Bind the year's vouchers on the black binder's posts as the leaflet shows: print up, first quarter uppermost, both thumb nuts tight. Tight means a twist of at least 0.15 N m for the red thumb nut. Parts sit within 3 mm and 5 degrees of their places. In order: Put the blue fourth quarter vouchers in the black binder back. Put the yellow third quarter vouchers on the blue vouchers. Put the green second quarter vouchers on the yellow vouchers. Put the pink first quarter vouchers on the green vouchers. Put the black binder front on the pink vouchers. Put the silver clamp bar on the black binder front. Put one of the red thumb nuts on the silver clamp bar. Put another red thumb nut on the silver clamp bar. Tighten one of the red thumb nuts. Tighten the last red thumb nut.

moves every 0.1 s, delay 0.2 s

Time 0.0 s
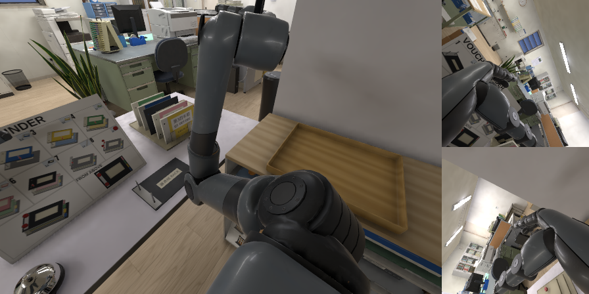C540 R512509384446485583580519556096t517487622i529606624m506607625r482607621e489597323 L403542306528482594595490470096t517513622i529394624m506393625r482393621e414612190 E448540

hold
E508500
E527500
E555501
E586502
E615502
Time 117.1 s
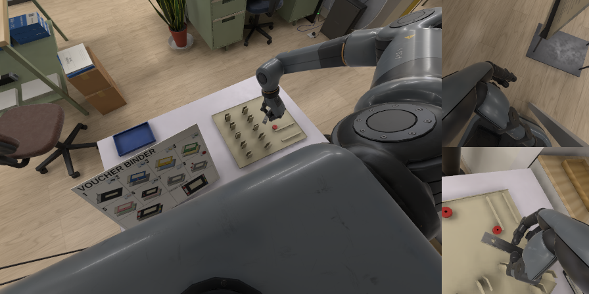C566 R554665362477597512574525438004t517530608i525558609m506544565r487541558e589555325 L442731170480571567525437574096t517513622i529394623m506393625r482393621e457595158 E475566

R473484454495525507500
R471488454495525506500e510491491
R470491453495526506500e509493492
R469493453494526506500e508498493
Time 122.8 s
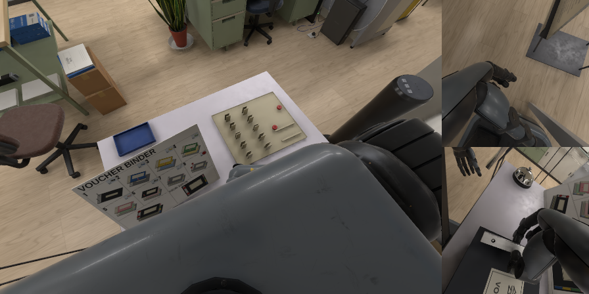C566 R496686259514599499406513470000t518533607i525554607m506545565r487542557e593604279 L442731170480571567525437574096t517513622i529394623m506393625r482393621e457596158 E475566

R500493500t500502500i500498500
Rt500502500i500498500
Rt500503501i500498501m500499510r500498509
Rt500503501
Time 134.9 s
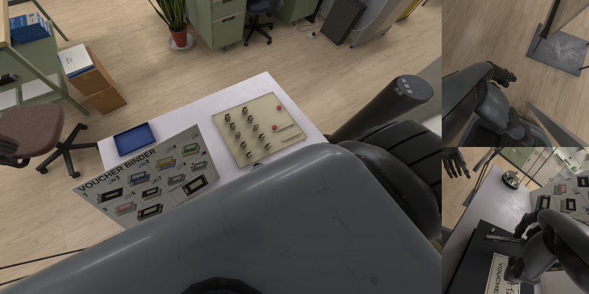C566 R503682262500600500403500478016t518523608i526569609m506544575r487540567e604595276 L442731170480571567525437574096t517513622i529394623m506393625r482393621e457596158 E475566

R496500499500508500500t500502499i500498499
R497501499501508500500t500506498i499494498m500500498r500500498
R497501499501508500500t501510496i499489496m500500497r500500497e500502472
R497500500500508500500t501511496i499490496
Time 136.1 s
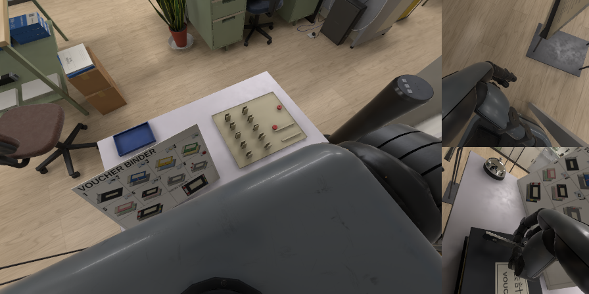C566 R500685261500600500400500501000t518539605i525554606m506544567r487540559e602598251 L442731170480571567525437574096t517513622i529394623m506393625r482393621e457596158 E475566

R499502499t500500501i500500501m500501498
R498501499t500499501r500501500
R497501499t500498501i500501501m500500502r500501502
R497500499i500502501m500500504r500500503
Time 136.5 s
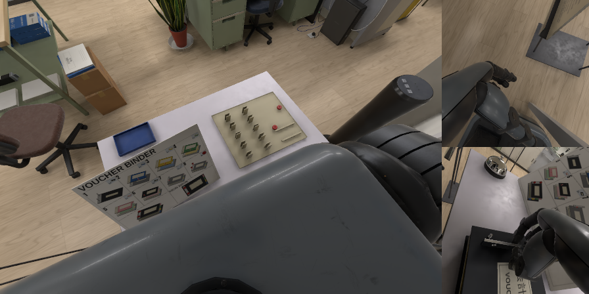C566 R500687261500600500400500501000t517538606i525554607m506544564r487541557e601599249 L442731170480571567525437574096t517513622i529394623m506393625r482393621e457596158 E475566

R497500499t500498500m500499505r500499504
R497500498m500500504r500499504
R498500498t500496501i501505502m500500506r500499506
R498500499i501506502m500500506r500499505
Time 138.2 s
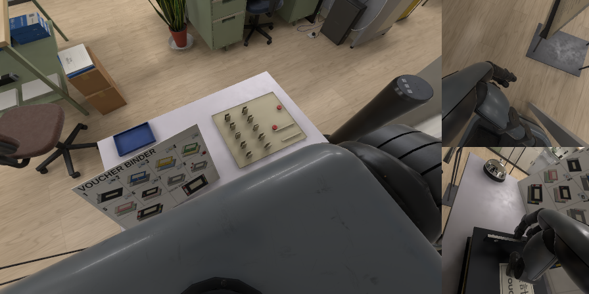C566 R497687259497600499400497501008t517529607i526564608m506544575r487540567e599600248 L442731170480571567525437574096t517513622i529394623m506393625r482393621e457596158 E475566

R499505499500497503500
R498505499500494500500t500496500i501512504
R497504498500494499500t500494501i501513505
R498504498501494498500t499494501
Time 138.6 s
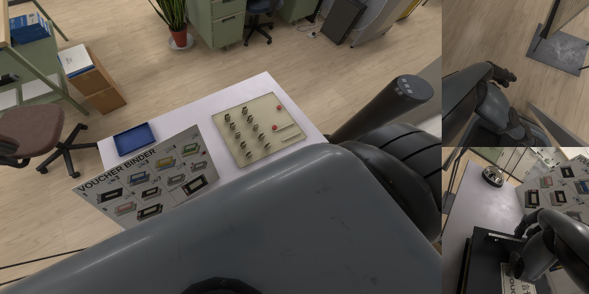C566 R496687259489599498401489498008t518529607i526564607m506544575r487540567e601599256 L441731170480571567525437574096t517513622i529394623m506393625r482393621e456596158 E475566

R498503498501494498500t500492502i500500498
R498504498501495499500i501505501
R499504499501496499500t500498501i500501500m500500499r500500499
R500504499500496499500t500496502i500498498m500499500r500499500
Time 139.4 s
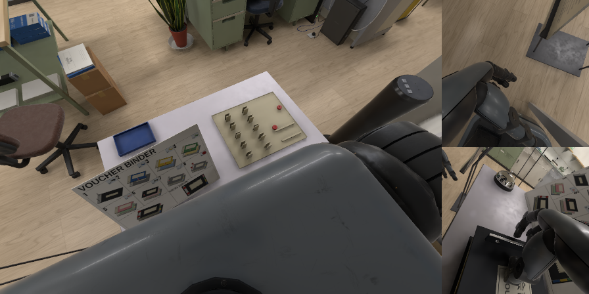C566 R495687258493600498401493485020t517522606i526574609m506543575r487540567e599602261 L442731170480571567525437574096t517513622i529394623m506393625r482393621e457596158 E475566

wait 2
R502501500t500495502
R502497500e502498504
R501491500501500500500t500495502e503497500
R500485500501500498500t500499500
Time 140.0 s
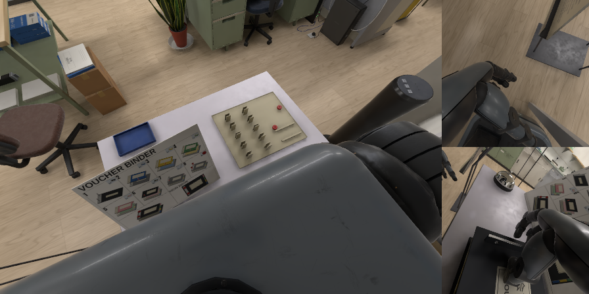C566 R495687258493600498401493485022t517520608i526573609m506544575r487540567e599602261 L442731170480571567525437574096t517513622i529394623m506393625r482393621e457596158 E475566

R500481500501499496500t500502499
R499480500501499494500t500503498
R500487500501500496500t500503499
R500496501
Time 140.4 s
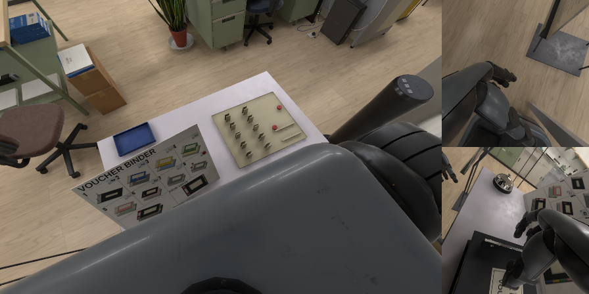C566 R495681258496600499401496484025t517517609i526573609m506544575r487540567e600600258 L442731170480571567525437574096t517513622i529394623m506393625r482393621e457596158 E475566

hold
hold
Ri500500501
Rt500498504i500503506
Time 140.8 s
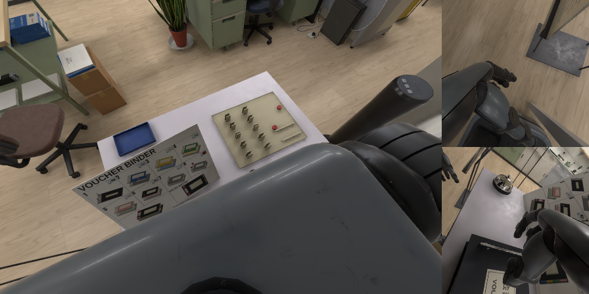C566 R495678258500600500401500484023t517519608i526573609m506544575r487540567e600600256 L442731170480571567525437574096t517513622i529394623m506393625r482393621e457596158 E475566

Rt500490512i501513514
Rt500477515i502525515
Rt500473510i502527508
Rt500478503
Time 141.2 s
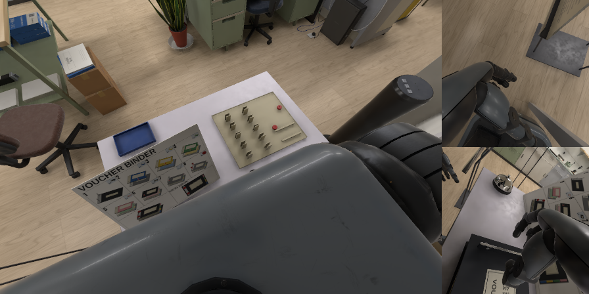C566 R495678258500600500401500484032t517514616i527582620m506544575r487540567e600600256 L442731170480571567525437574096t517513622i529394623m506393625r482393621e457596158 E475566

Rt500488499
Ri500502499
Ri500501500
Rt500499500
hold
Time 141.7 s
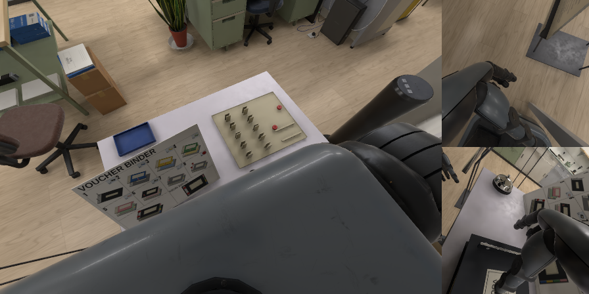C566 R495678258500600500401500484069t517488622i529604624m506544575r487540567e600600256 L442731170480571567525437574096t517513622i529394623m506393625r482393621e457596158 E475566

hold
Rt500501500i500499500
Rt500506502i499494501
Rt500511502i499489501
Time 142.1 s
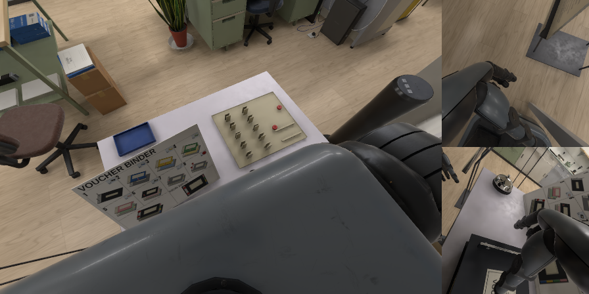C566 R495678258500600500401500484071t517487622i529605624m506544575r487540567e600600256 L442731170480571567525437574096t517513622i529394623m506393625r482393621e457596158 E475566

R500501500t500514501i499485501
Rt500513500i499487500
Rt500510500i499488500
Rt500510500i499489500
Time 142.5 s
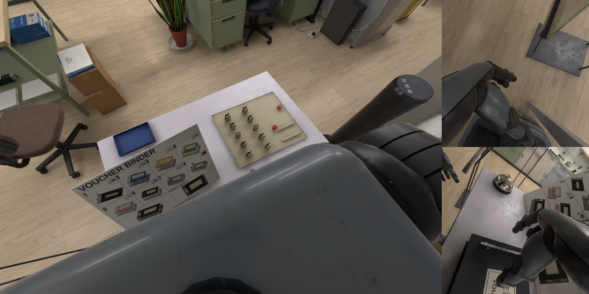C566 R495678258500600500401500484051t517500624i528592625m506544575r487540567e600601256 L442731170480571567525437574096t517513622i529394623m506393625r482393621e457596158 E475566

Rt500513500i499488500
Rt500512500i499488500
Rt500509500i499488500
Rt500507500i499488500
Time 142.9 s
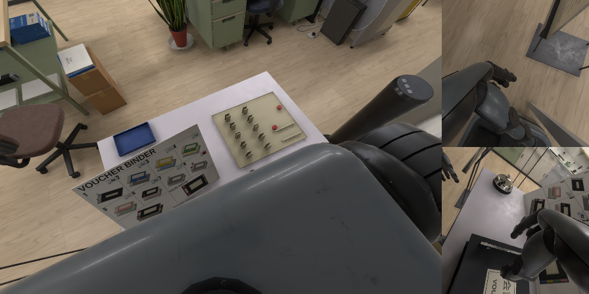C566 R495678258500600500401500484031t517513624i526577625m506544575r487540567e600601256 L442731170480571567525437574096t517513622i529394623m506393625r482393621e457596158 E475566

Rt500507500i500494500
Rt500509500i500495500
Rt500501499i500496499m500500499r500500499
Rt500500499i500499500
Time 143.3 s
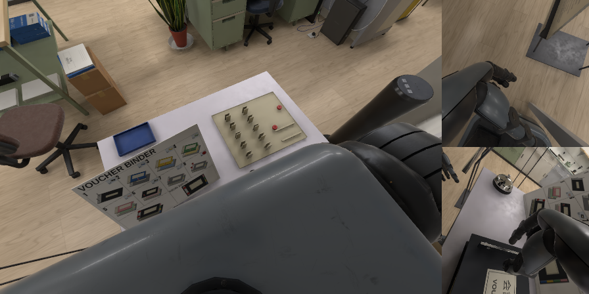C566 R495678258500600500401500484016t517522624i525565625m506544575r487540567e600601256 L442731170480571567525437574096t517513622i529394623m506393625r482393621e457596158 E475566

Rt500504500i500499500
Rt500504500i500497500
Rt500499500i500499500
Rt500503500i500501500
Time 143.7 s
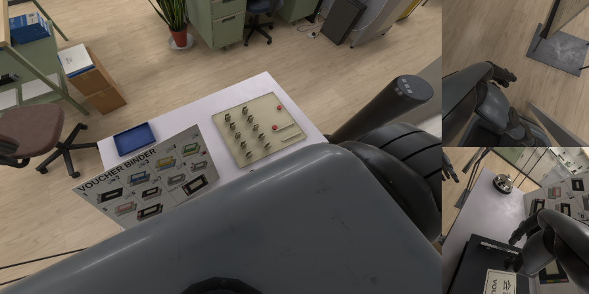C566 R495678258500600500401500484011t517526623i525563625m506544575r487540566e600601256 L442731170480571567525437574096t517513622i529394623m506393625r482393621e457596158 E475566

Ri500502500
hold
hold
R499501501
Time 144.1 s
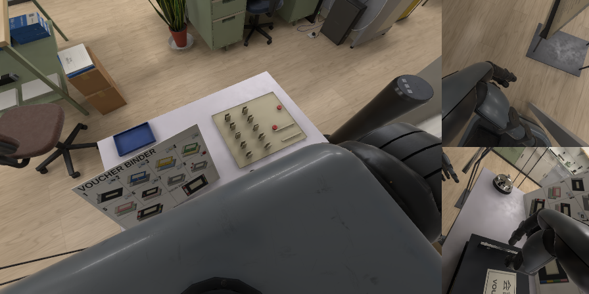C566 R495678258500600500401500484008t517529624i525563625m506544574r487540566e600601256 L442731170480571567525437574096t517513622i529394623m506393625r482393621e457596158 E475566

hold
hold
R500501500
hold
R499501500
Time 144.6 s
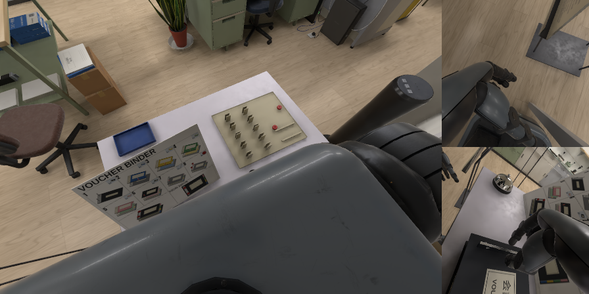C566 R495679259500600500401500484007t517530623i525563625m506544574r487540566e600601256 L442731170480571567525437574096t517513622i529394623m506393625r482393621e457596158 E475566

hold
hold
R500501501
hold
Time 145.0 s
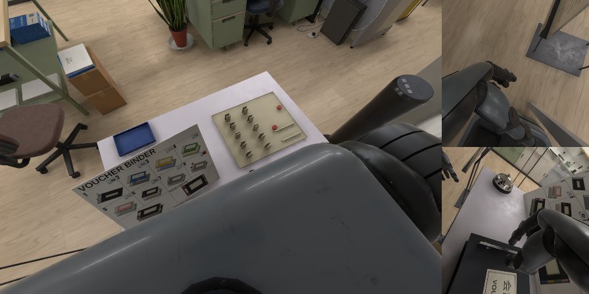C566 R494679259500600500401500484007t517530623i525563625m506544574r487540566e600601256 L442731170480571567525437574096t517513622i529394623m506393625r482393621e457596158 E475566

hold
R499500500
R499501500500500499500
hold
hold
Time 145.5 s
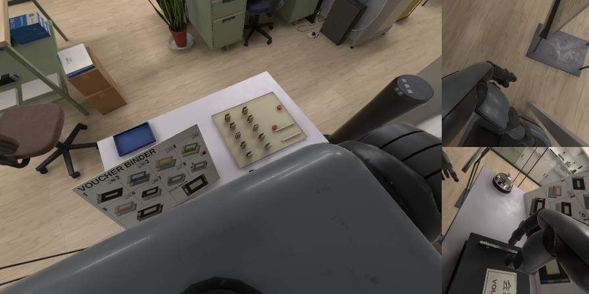C566 R494679259500600500401500484007t517530623i525563625m506544574r487540566e599601256 L442731170480571567525437574096t517513622i529394623m506393625r482393621e457596158 E475566

R500501501
hold
R499502500
R499503500
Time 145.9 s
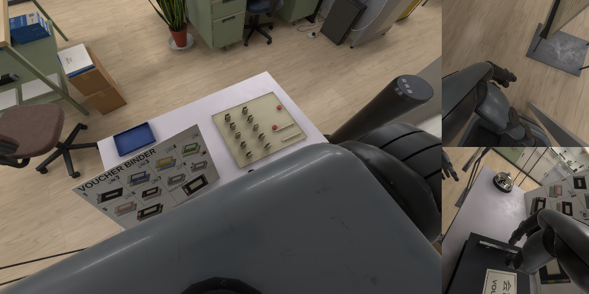C566 R494680259501600500401501484007t517530623i525563625m506544574r487540566e599602256 L442731170480571567525437574096t517513622i529394623m506393625r482393621e457596158 E475566

R500503500
R500503500
R500504500
R500504500e500500505
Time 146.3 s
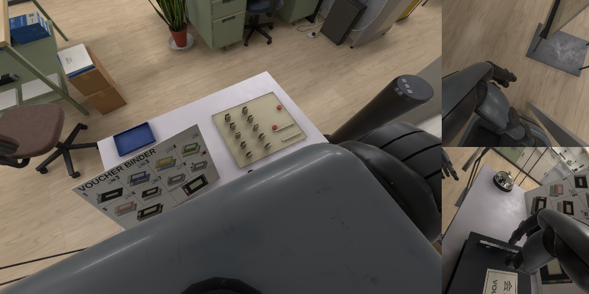C566 R494681259501600500401501484007t517530623i525563625m506544574r487540566e599602256 L442731170480571567525437574096t517513622i529394623m506393625r482393621e457596158 E475566

hold
hold
Ri500499500
Rt500504500i500495500
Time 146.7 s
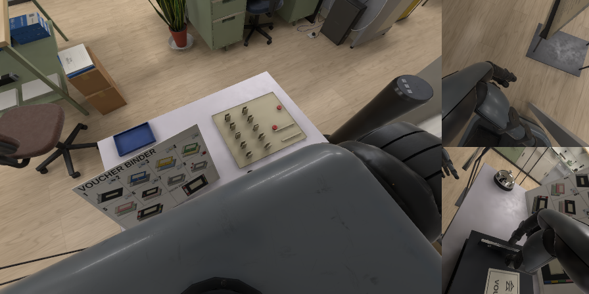C566 R494682259501600500401501484007t517530623i525563625m506544574r487540566e598603257 L442731170480571567525437574096t517513622i529394623m506393625r482393621e457596158 E475566

hold
Rt500505500i500495500
Rt500504500i500495500
Rt500504500i500495500
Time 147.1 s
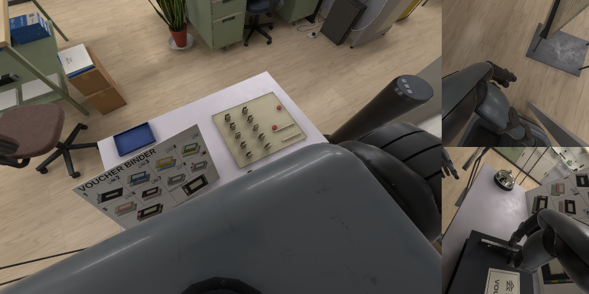C566 R494682259501600500401501484002t517533624i525559625m506544574r487540566e598602257 L442731170480571567525437574096t517513622i529394623m506393625r482393621e457596158 E475566

Rt500504500i500495500
Rt500504500i500494500
Rt500505500i500497500
Rt500503499i500496498
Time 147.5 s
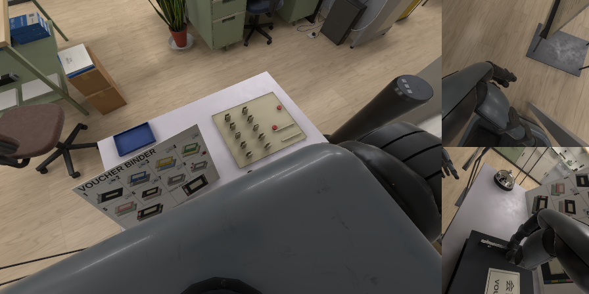C566 R494682259501600500401501484000t517537624i524554625m506544574r487540566e598602257 L442731170480571567525437574096t517513622i529394623m506393625r482393621e457596158 E475566

Rt501506497i500493496m500500497r500500497
hold
Rt501508498i499492498m500500497r500500497
Rm500500497r500500497
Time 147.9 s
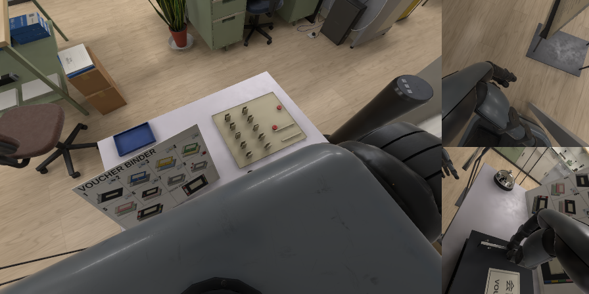C566 R494683259501600500401501484000t517538623i524553625m506544573r487540565e598602257 L442731170480571567525437574096t517513622i529394623m506393625r482393621e457596158 E475566

Rm500500497r500500497
Ri499492497m500500497r500500497
hold
R501499500m500500497r500501498
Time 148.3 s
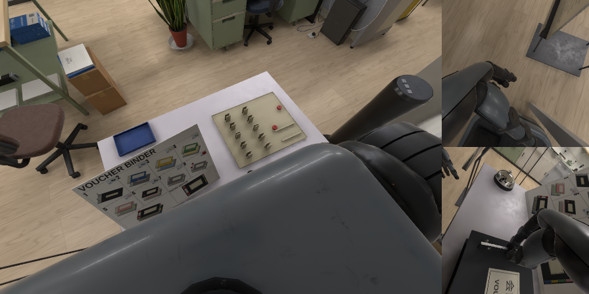C566 R494682259501600500401501484000t516538624i524552625m506544569r487540561e598602257 L442731170480571567525437574096t517513622i529394623m506393625r482393621e457596158 E475566

R504498501
R508498503
R511499504m500501499r500501499
R512500504
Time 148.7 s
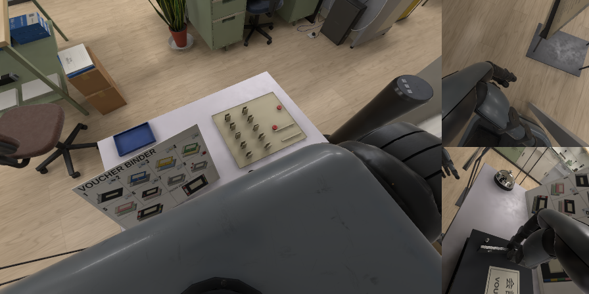C566 R495682259501600500401501484000t516538624i524552625m506544566r487541559e599602257 L442731170480571567525437574096t517513622i529394623m506393625r482393621e457596158 E475566

R512500504
R511501504
R507501502t503507498
R503502501
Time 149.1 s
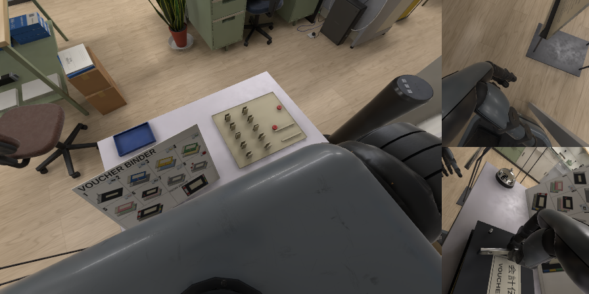C566 R500682261500600500401500484000t516538624i524552625m506545565r487542558e603598259 L442731170480571567525437574096t517513622i529394623m506393625r482393621e457596158 E475566

Rt502503499i500497499
R500500500t499500500i500501500
Rt499499500
Rt500498500i500502500
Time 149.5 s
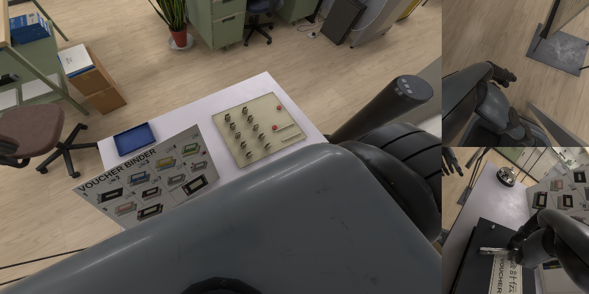C566 R502682262501600500401501484000t516538624i524552625m506545565r487542558e604597260 L442731170480571567525437574096t517513622i529394623m506393625r482393621e457596158 E475566

Rt500497500i500502500
Rt500497500i500503500
Rt500498500i500503500
Rt501500500m500499504r500499504
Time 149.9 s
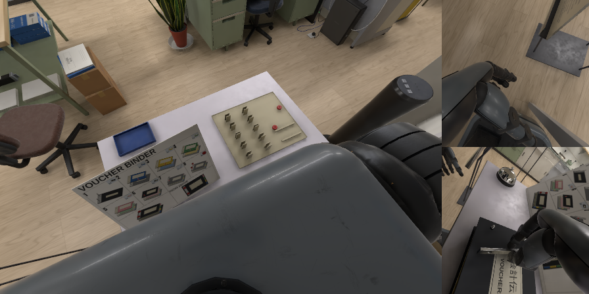C566 R502682262501600500401501484000t515536624i524555625m506545566r487542558e604597260 L442731170480571567525437574096t517513622i529394623m506393625r482393621e457596158 E475566

Rm500500506r500499505
Rm500500506r500499506
Rt501498500i500503500m500500505r500499505
R500499500m500499504
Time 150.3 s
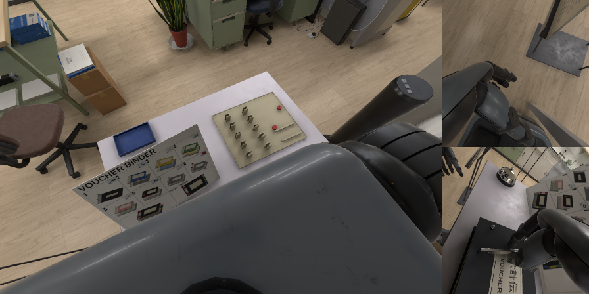C566 R502682262501600500401501484000t516535624i524557625m506544570r487541562e604597260 L442731170480571567525437574096t517513622i529394623m506393625r482393621e457596158 E475566

hold
Rr500500501
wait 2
R499500500t500498500i500502500
R498499500t500500499i500500499
R497499500t500495500i500504500
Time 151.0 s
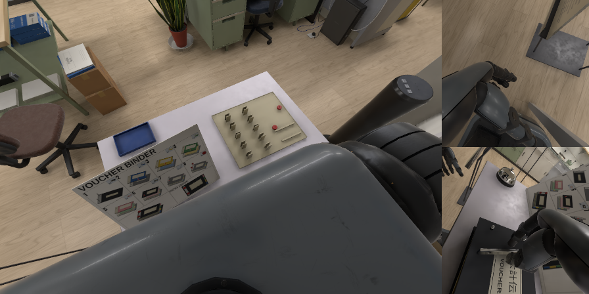C566 R502682262501600500401501484002t517533624i525560625m506543575r487540567e604597260 L442731170480571567525437574096t517513622i529394623m506393625r482393621e457596158 E475566

R497499500t500499500i500500499
R497500500t500494500i500506500
R497499499t500499500i500501500
R497499499t500494500i500506500
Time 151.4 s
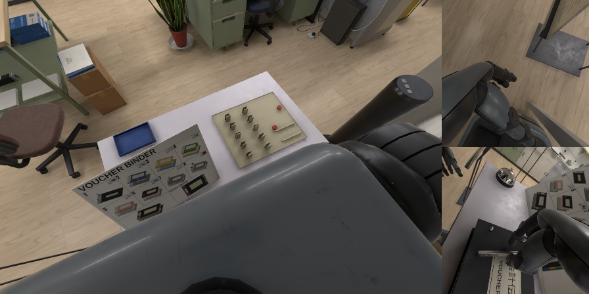C566 R501682262501600500401501484006t517530624i525562625m506543575r487540567e603598260 L442731170480571567525437574096t517513622i529394623m506393625r482393621e457596158 E475566

R497499500t500494500i500506500
R497500500t500495500
R496500499
R496500498
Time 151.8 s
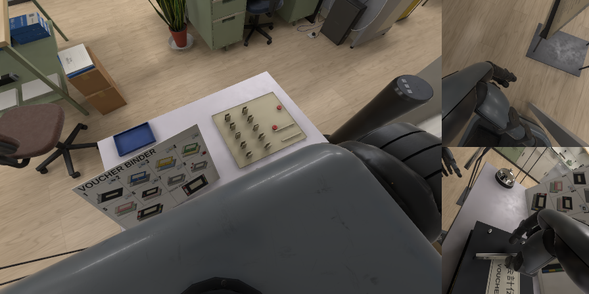C566 R500682261501600500401501484014t517525624i525567625m506543575r487540567e602599259 L442731170480571567525437574096t517513622i529394623m506393625r482393621e457596158 E475566

R496500497e498502501
R496500497
R497500498
R498499499
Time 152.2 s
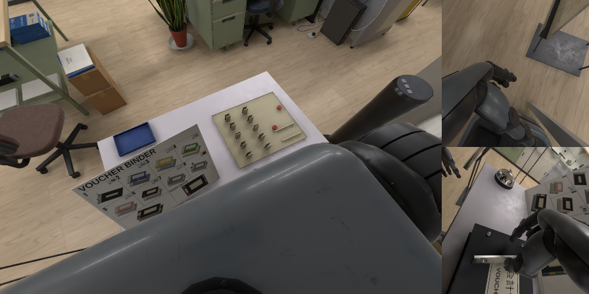C566 R498682261501600500401501484018t516523624i526570625m506543575r487540567e601600258 L442731170480571567525437574096t517513622i529394623m506393625r482393621e457596158 E475566

hold
R500497500
R501494501
R502491501
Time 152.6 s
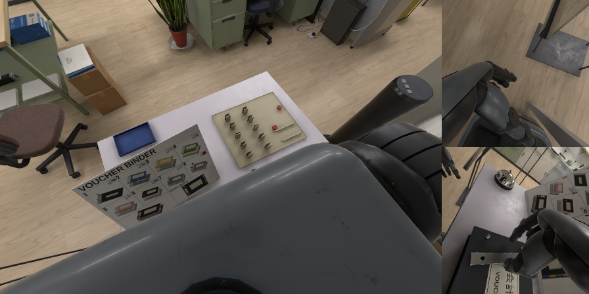C566 R497681260501600500401501484018t516523624i526570625m506543575r487540567e601600258 L442731170480571567525437574096t517513622i529394623m506393625r482393621e457596158 E475566

R502490501
R502492501
hold
hold
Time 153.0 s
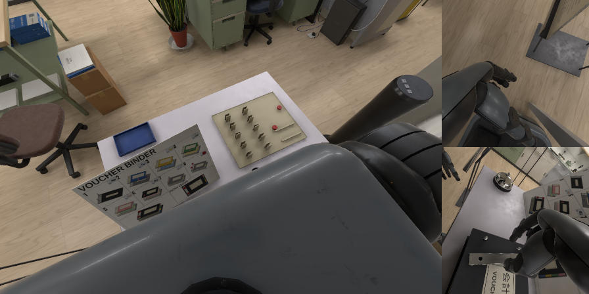C566 R497678260500600500401500484018t516523624i526570625m506543575r487540567e602599258 L442731170480571567525437574096t517513622i529394623m506393625r482393621e457596158 E475566

hold
Rt500498501i500503501
Rt500489501i501512502
Rt500477501i502521502
Rt501470499i503529499
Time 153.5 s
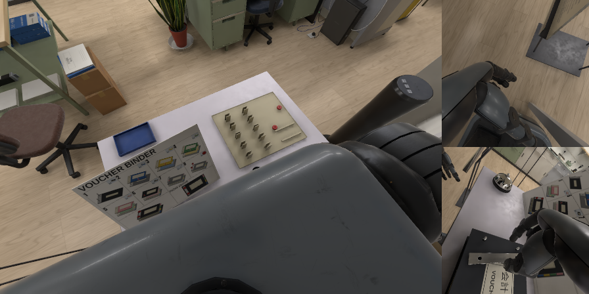C566 R498677260501600500401501484020t516522624i526572625m506543575r487540567e602599257 L442731170480571567525437574096t517513622i529394623m506393625r482393621e457596158 E475566

Rt501476498
Rt500484497i501514497
Rt500493498
hold
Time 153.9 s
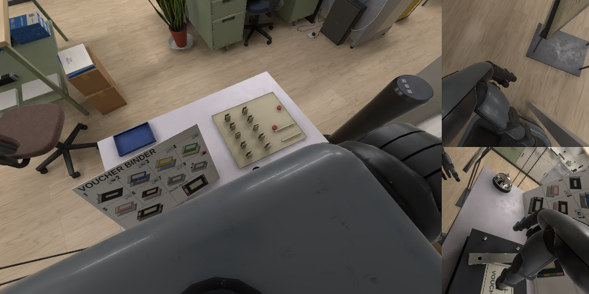C566 R498677260501600500401501484064t517492623i529601625m506543575r487540567e602599257 L442731170480571567525437574096t517513622i529394623m506393625r482393621e457596158 E475566

Rt501500500i500497501
R500501500500499500500t500506502i499490501
R501501500500497500500t500511502i499485501
R501502500500495500500t500515500i499488499
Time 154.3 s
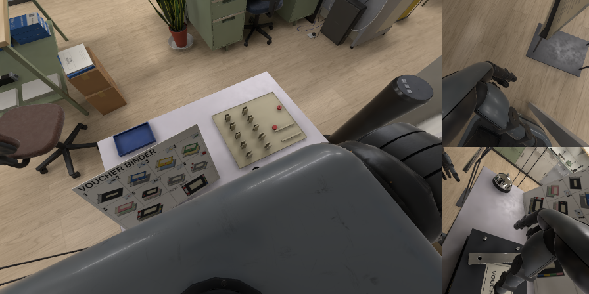C566 R498677260501600500401501484069t517488622i529603624m506543575r487540567e602599257 L442731170480571567525437574096t517513622i529394623m506393625r482393621e457596158 E475566

R500502500500495500500t500513497i499490493
R501502500500495500500t500510493i499489486
R501502500500495500500t500510486i500489485
R501502500500495500500t500511487i499490490
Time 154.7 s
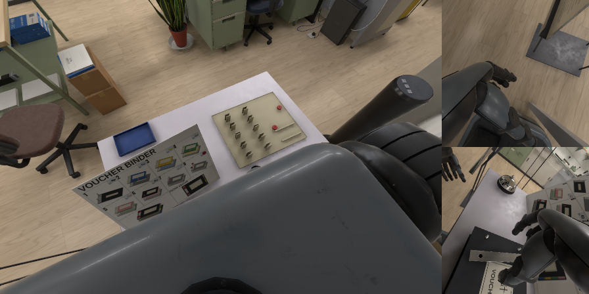C566 R498678260500600500403500477044t517504622i527586622m506543575r487540567e602599261 L442731170480571567525437574096t517513622i529394623m506393625r482393621e457596158 E475566

R501502500500495500500t500510490i499490496
R500502500500495500500t500511496i500497500
R500501500500495500500t500507499i500498500
R501501500500495500500t500504499i499494498m500500499r500500499e499500512
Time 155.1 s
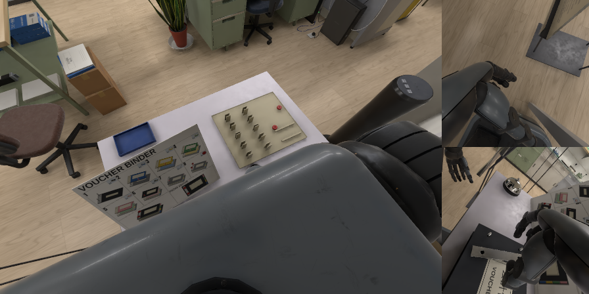C566 R498679261500600500405500470024t517517608i526572609m506543575r487540567e602599265 L442731170480571567525437574096t517513622i529394623m506393625r482393621e457596158 E475566

R501502499500495500500t500499500i500497500m500501500r500501500
R501503500500496500500t500501500r500500501
R501502500499496500500t500503499i500497499r500500499
R501501500500495500500t500499500i500501500r500499500
